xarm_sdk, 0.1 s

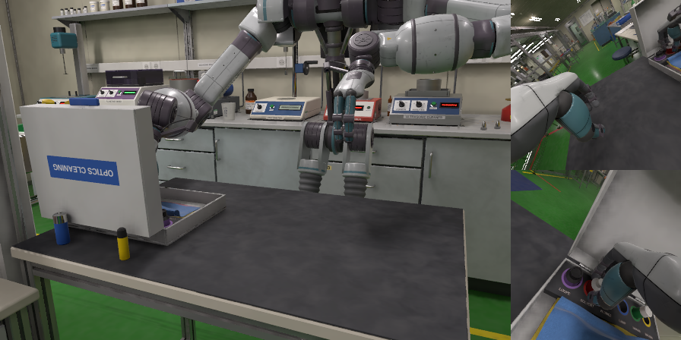R 811 -237 60, 2 0 -100, 100 0 2, 27, tips 22 32 153, 30 81 155, 6 79 154. L 512 165 205, 18 1 -98, -98 -8 -18, 45, tips 21 -26 153, 30 -91 155, 6 -91 155. Base. Camera 1510 387 377, -88 -41 -25, -42 91 -3
right.set_servo_cartesian([810.8, -236.8, 59.9, 178.7, -0.1, 89.7])
right.set_gripper_position(192)
right.move_thumb(21.5, 32.5, 153.3)
right.move_index(30.0, 80.6, 154.6)
right.move_middle(5.8, 79.0, 154.5)
left.set_servo_cartesian([511.8, 164.9, 205.3, -169.7, -0.4, -85.7])
left.set_gripper_position(318)
left.move_thumb(20.9, -25.8, 153.2)
left.move_index(30.0, -90.6, 154.5)
left.move_middle(5.7, -90.9, 154.7)
base.move(0.0, 0.0, 0.0)

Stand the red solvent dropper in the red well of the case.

right.set_servo_cartesian([810.8, -236.9, 60.1, 178.7, -0.1, 89.7])
right.set_gripper_position(205)
right.move_thumb(21.3, 32.0, 153.2)
right.move_index(29.9, 81.2, 154.4)
right.move_middle(5.8, 79.9, 154.2)
left.set_gripper_position(322)
left.move_thumb(21.0, -25.5, 153.2)
left.move_index(29.3, -90.9, 154.5)
left.move_middle(5.7, -90.9, 154.6)
